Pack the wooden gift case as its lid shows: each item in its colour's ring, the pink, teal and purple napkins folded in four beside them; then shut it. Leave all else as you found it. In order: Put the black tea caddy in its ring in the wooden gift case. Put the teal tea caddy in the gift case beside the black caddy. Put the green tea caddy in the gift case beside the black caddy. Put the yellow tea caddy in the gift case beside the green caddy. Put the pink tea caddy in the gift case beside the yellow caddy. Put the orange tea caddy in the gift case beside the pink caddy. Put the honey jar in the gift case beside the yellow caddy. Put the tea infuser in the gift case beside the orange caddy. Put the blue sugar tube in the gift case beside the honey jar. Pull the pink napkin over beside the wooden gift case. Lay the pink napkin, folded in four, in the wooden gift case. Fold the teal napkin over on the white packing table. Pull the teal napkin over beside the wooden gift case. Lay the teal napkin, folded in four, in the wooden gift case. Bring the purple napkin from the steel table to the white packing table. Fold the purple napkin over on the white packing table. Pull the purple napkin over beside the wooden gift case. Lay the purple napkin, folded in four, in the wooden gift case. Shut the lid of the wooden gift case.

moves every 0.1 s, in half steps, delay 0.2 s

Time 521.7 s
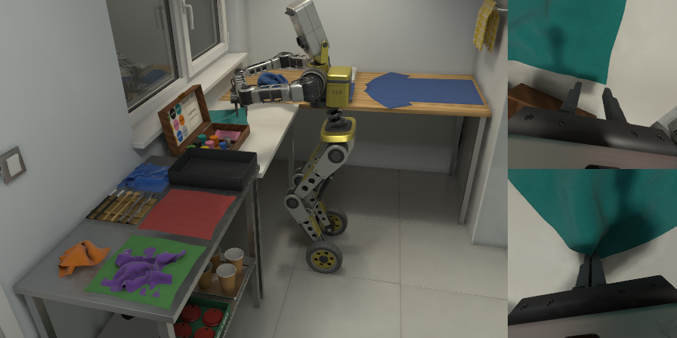C529 R467737879500600500407500536002e536670898 L469727823500600500600500503039e481672752

L502530502
L502532502
L504534501
L502528500
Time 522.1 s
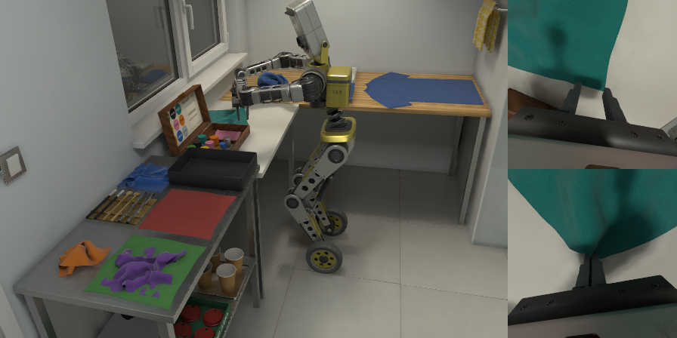C529 R467737879500600500407500536002e536670898 L470734823500600499600500504039e481675752

L500522500
L500514500
L500506502
L500502500
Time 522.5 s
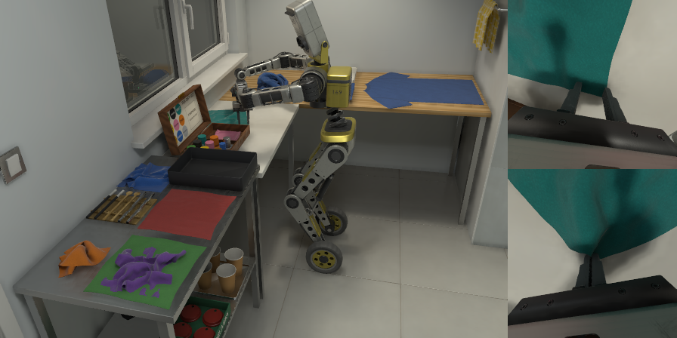C529 R467737879500600500407500536002e536670898 L470739823500600499600500504039e482678753

hold
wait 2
L500504500
L500506500
L500508500
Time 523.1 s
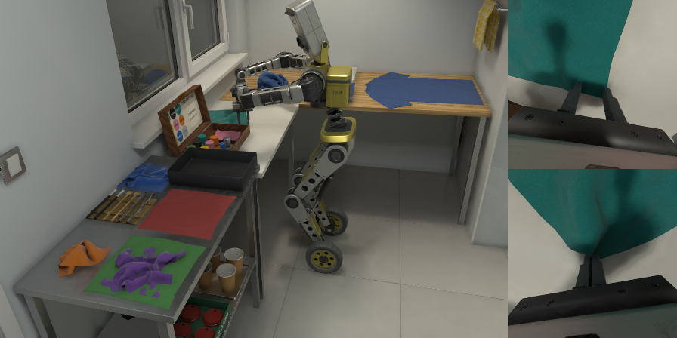C529 R467737879500600500407500536002e536670898 L470739823500600500600500504039e482678753

L500508500
L500510500
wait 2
L500508500
hold
L500508500500500500491
hold
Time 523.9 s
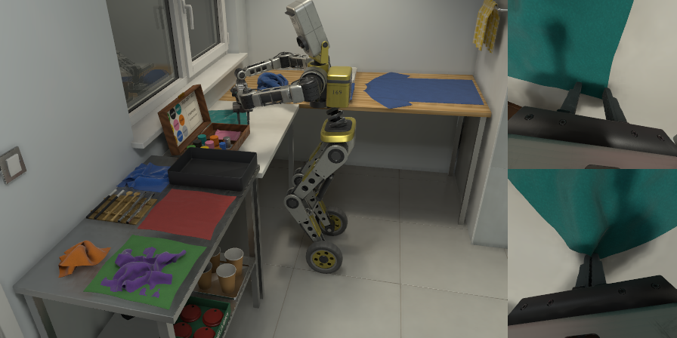C529 R467737879500600500407500536002e536670898 L470740823500600500600500504040e482678753

hold
hold
L500506498500500500492
L500508498
L500508498500500500492
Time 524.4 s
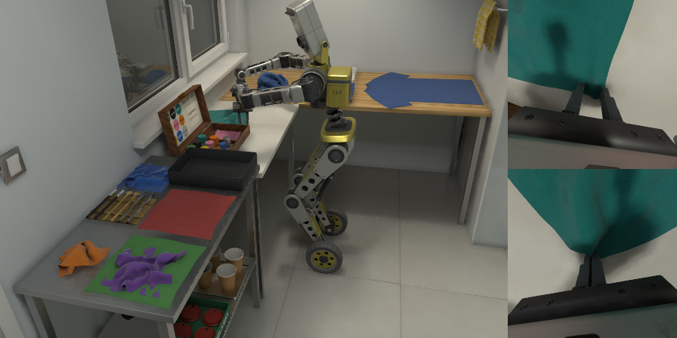C529 R467737879500600500407500536002e536670898 L470740824500600500600500504023e482678753

hold
L502508498498500500494
hold
L500508498500500498495
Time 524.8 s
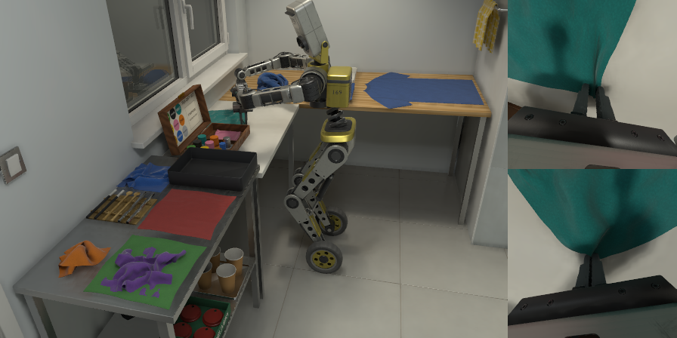C529 R467737879500600500407500536002e536670898 L470740824500600500600500503008e482678753

hold
hold
hold
hold
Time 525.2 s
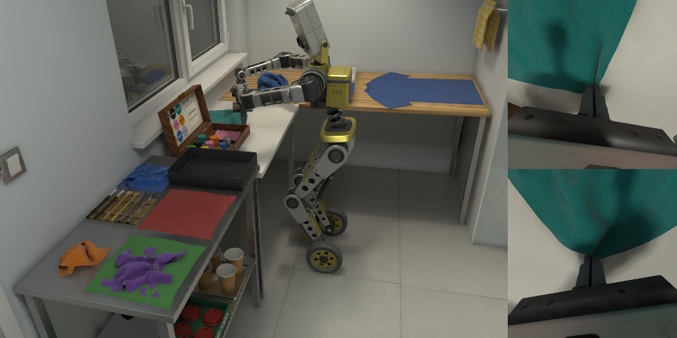C529 R467737879500600500407500536002e536670898 L470740824500600500600500503002e482678753

hold
L500506498498500500500
R502500500 L499502496
R504500499 L501498496
R508500498 L501496496
R513500495 L503492495500502502500
R517500494 L507492492
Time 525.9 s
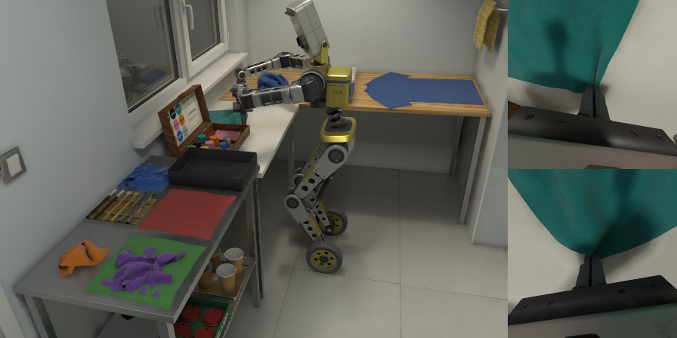C529 R468737879500600500407500536002e537670898 L470739823500600499600500503002e482678752

R525498491 L512494487500504500500
R534498488500498500500 L515494484500506500500
R542498487500496500500 L520494481500510500500
R546498486500496500500 L524494478500510498500
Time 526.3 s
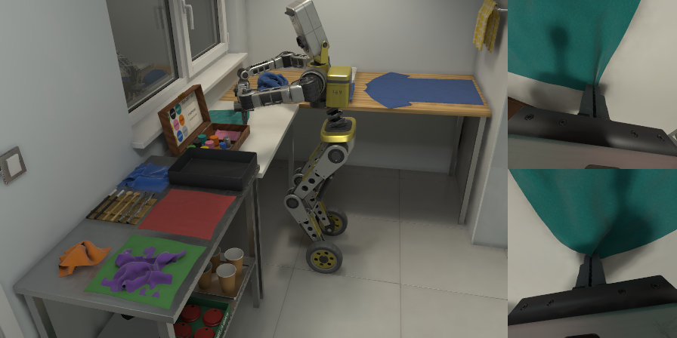C529 R474737877500600500406500535002e541670901 L473738820499600500600501500002e481677749

R550496483500496500500 L527496476500510498500
R553496482500496498500 L527496476500510500500
R553498482500496498500 L529496475500512500500
R551500483 L531498475498512500500
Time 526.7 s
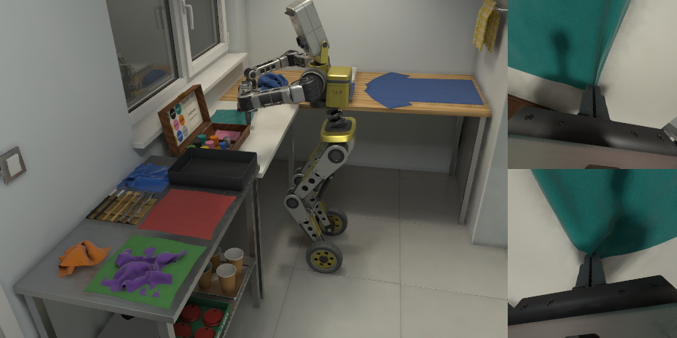C529 R485736874500600501405500532002e549670905 L479736815499600500600501492002e480678743

R550500483500498500500e532492514 L530498479498508498500
R548500484500496500500e529490512 L531500481500506498500
R548500485 L531500481500506500500
R548500485 L533502483500506500500
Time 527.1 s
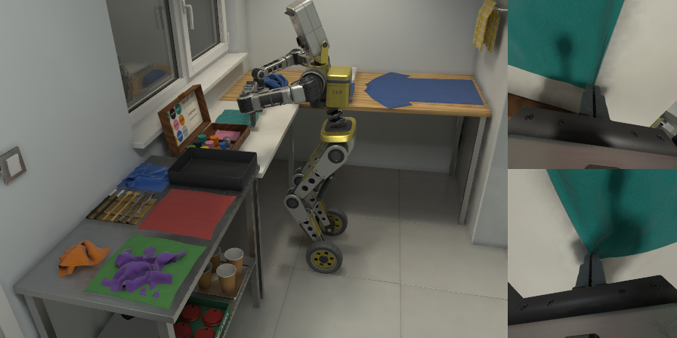C529 R496736870499600501405499530002e556668909 L486736811500600500599500485002e479678739

R550502485500498498500 L537502482500506500500
R552504485 L541504481498506500500e498496492
R554504484 L543504480498506498500
R554504484 L545504482
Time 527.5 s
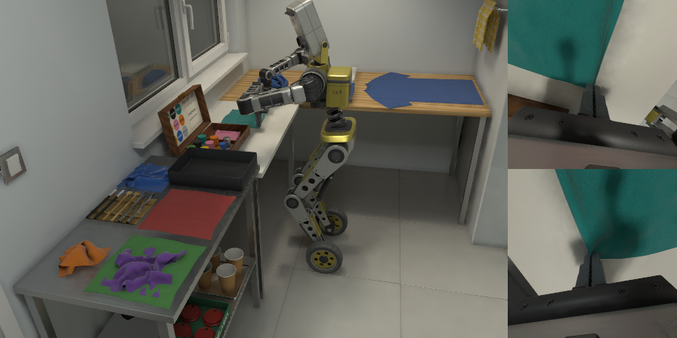C529 R507736866500600500404500528002e563668911 L494736807499600500598501481002e479678736

R554506484502498498500 L545504480500504500500
R552506485 L543504480498506500500
R548504485 L541504483498504500500
R543504489500500500500 L537506484498504500500
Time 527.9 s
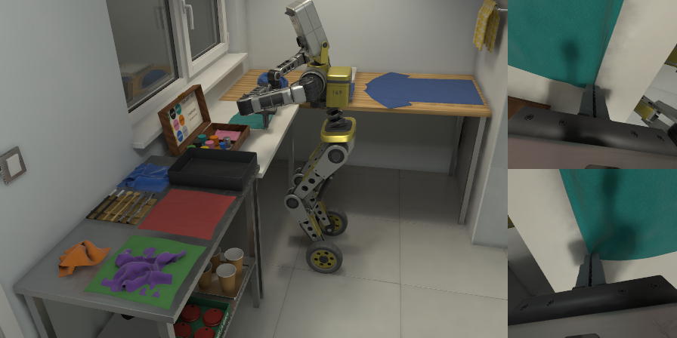C529 R519737862500600500404500527002e569669912 L504737803500600500597500477002e479680735

R537504490 L532506485
R531504491 L526504488
R521504495 L519502492500502500500
R514504499502498500500 L511502495
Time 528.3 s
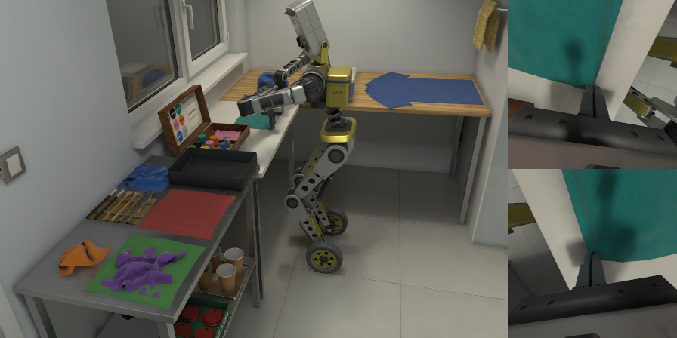C529 R527738859500600500404500527002e574669912 L511738800500600500597500475002e480681736

L505502497
hold
hold
hold
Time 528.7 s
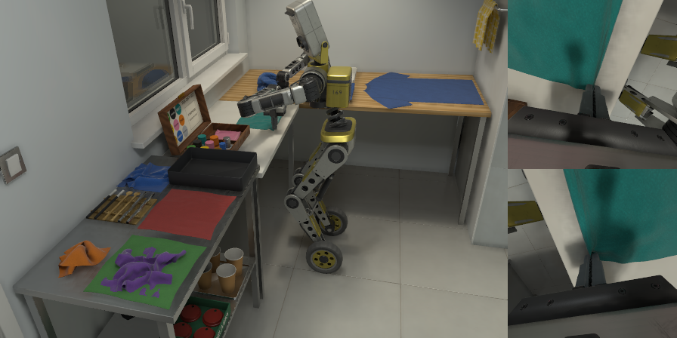C529 R529738858500600500403500526002e575669913 L513738800499600500597501474002e480682736

R502500502500500500516 L502500500498500500516
R506500501500500500534 L506500499498500500534
R509498496 L510498500
R509498496502500500504 L510496500500500500504
R506494499 L506492501
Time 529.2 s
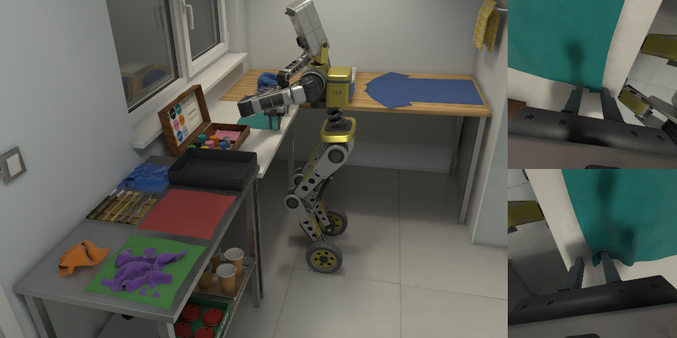C529 R530738858499600500404499526036e576669913 L514738799499600499597500474036e480682736

R504488499500500498504 L504488501500500500504
R502482500 L502482502
R500480500 L500478502
R495478503 L495478505
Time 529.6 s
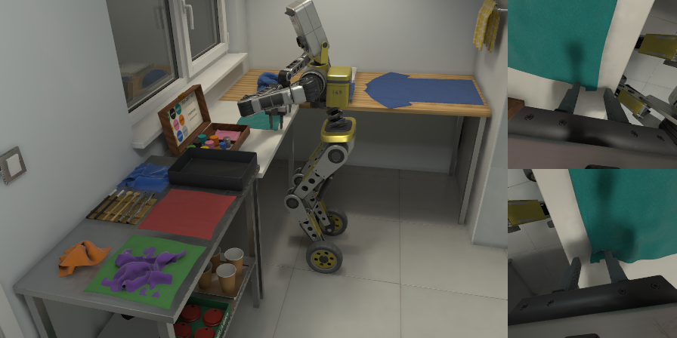C529 R531736858500600500404500526044e576668913 L516736799499600499597501474044e480681737

R487476507 L487478507
R477476509500502500500 L478476511500502500500
R472476510 L470474513
R468476513 L466476514500502498500
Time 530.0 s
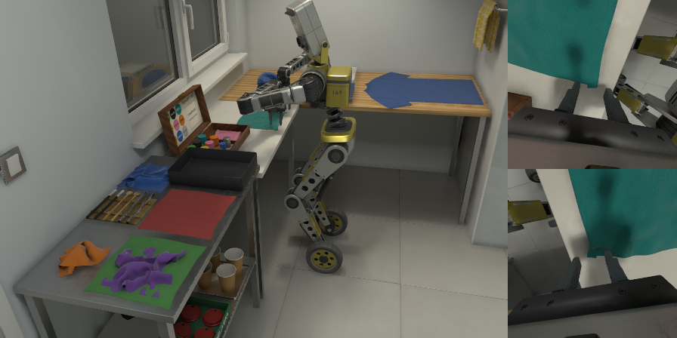C529 R529731859500600500404500527044e576667913 L514731801499600500597501474044e479678738

R468478511500502500503e482484500 L466478514500502500503
R475484507e486486501 L475484509
R483490506e492496500 L485490505500500500500
R493494504 L491494504
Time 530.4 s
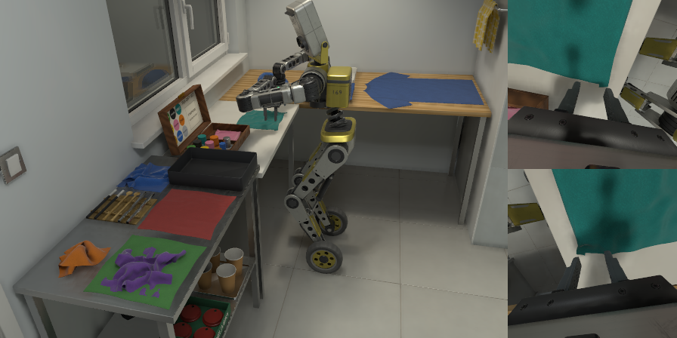C529 R522726861500600500404500528047e572664913 L507726804500600500596500472047e478674738

hold
hold
hold
hold
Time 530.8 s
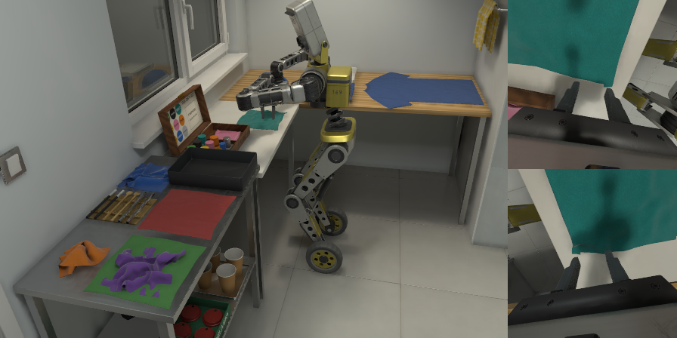C529 R521725862500600500404500528047e572664913 L505725804500600499596500473047e478674738

hold
R495504503 L493504504
R487508507 L485508507500502500500
R478514511500502500500 L474512514
R470518515 L467516517500502500500
R468520515500502500500 L463520518500502500500
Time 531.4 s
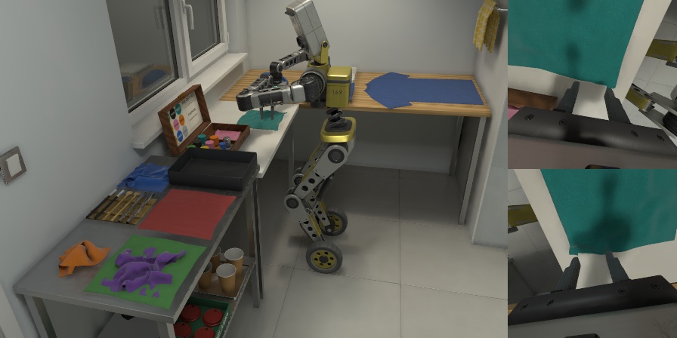C529 R518726863500600500404500529047e570665912 L502726806500600499596500472047e478674738

R470522515500502500500 L465524518500502500500
R476522511 L472524514500502500500
R483522508500502502500 L480522511
R491522504 L487520507
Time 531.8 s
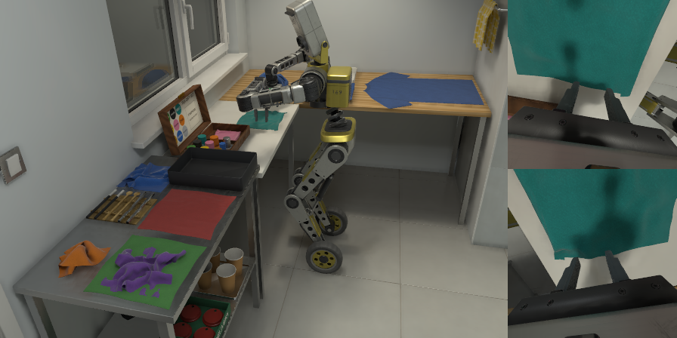C529 R512731866501600500405500530047e567666912 L494731810500600499595500470047e479676740

R495522503 L495522503
R496522501 L498524500
R500522500 L500522498
R500518500 L498518498
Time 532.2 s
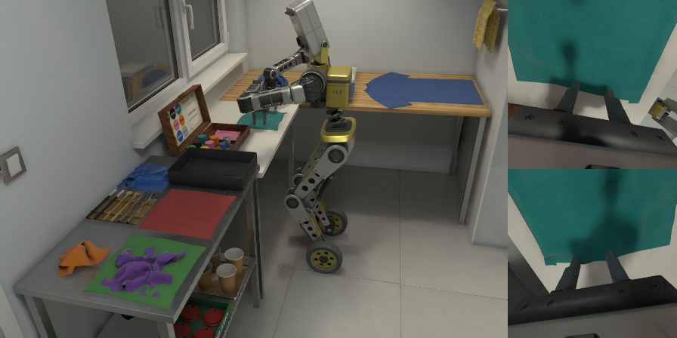C529 R510736867500600500405500531047e565668911 L493736811500600499595500470047e480679740

R498512500 L498512500
R500506500 L500506500
R500502500500500500497
R500500500500500500509
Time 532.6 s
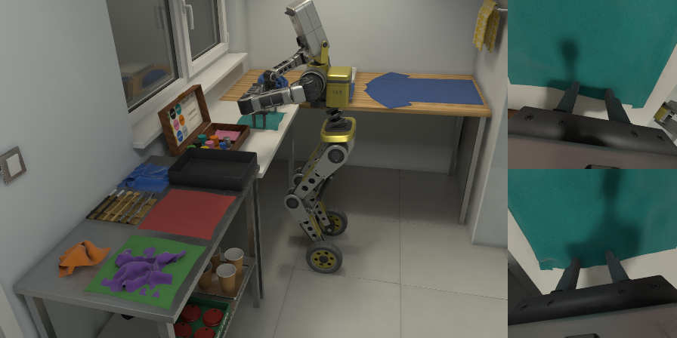C529 R510739867500600500405500531047e565669911 L492739810500600499595500470047e480680740

hold
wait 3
R500502500 L500502500
R500504500 L500506500
R500506500 L500508500
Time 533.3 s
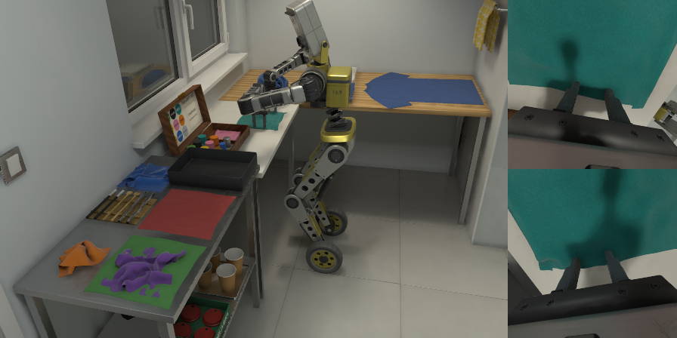C529 R510739867500600500405500531046e565669911 L492739810500600499595500470047e480680740

R500506500 L500508500
R500508500 L500510500500502500497
L500510500500500500496
L500508500500500500500
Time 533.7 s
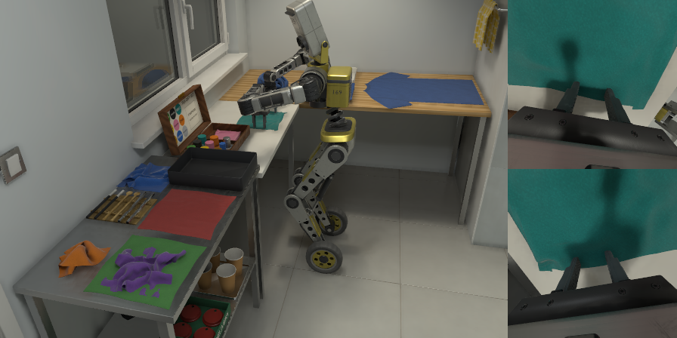C529 R510740867500600501405500531046e565669911 L492740810500600499595500470047e480680740

R500506500 L500508500500500500503
R500506500500500500490 L500508500500500500493
hold
hold
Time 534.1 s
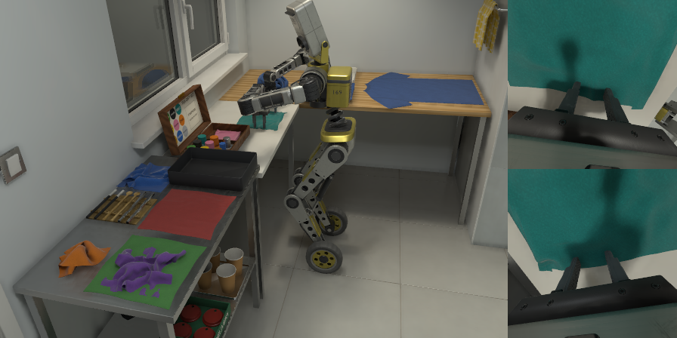C529 R510740867500600501405500531045e565670911 L492740810500600500595500470046e480681740

L500506500
R500504500500500500490 L500506500500500500490
hold
R500506502 L498508498
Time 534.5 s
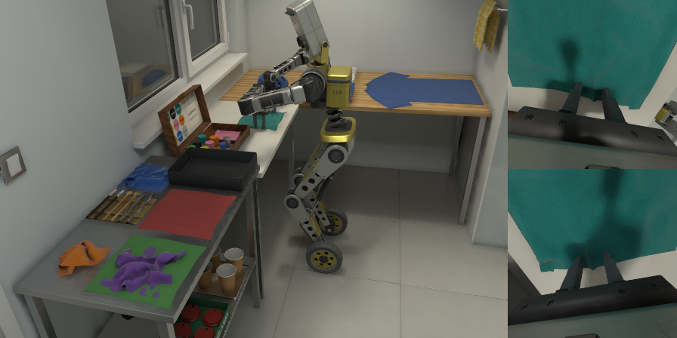C529 R510740867500600501405500530026e565670911 L492740811500600500595500470027e480681740

hold
R500506502498500500490 L500508498500500500490
R500506502500500500490 L500508498500500500490
hold
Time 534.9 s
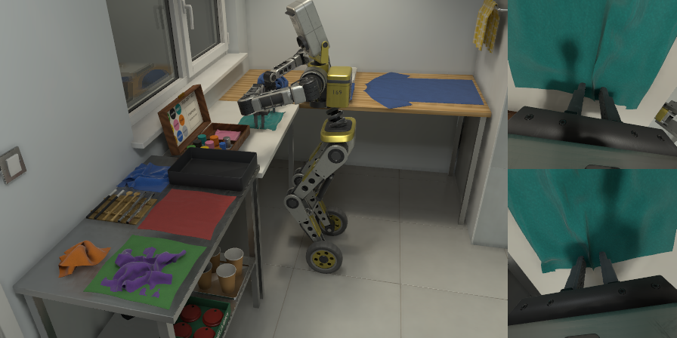C529 R510740867500600501405500530016e565670911 L492740810500600500595500469017e480681740

hold
R500504502500500500493 L500506498498500500493
L500508498
hold
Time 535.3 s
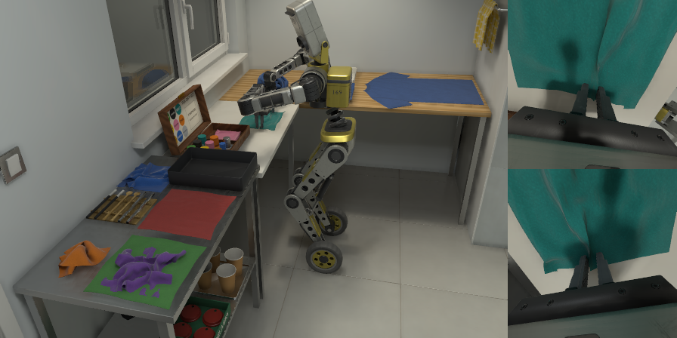C529 R510740867500600501405500530009e565670911 L492740810500600500595500469010e480681740

R500506500
R500506502500500500495 L500508498500500500495
R500506502500500498495 L498508498500500500495
hold
